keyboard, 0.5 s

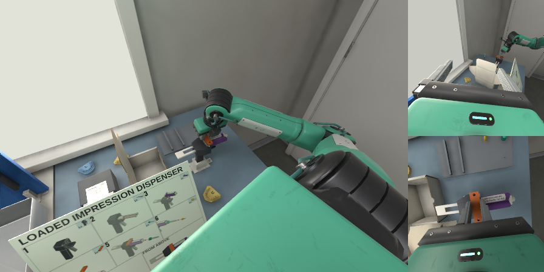R 6 520 493, -18 94 29, 88 2 48, 21. L -475 263 173, 50 17 85, 83 17 -53, 110. Base. Head -40 47. Camera 697, 0 73 69, 100 0 0

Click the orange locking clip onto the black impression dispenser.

R> a2 f19 x9
